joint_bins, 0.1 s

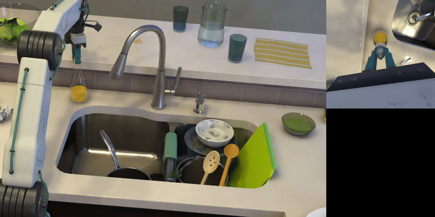R joints 2 34 65 0 81 -120, 943 -54 185, 0 0 -100, -88 -47 0, 22. Camera -731 -398 1098, 83 0 -55, 4 -100 7

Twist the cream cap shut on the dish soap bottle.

128 128 128 128 128 128 0
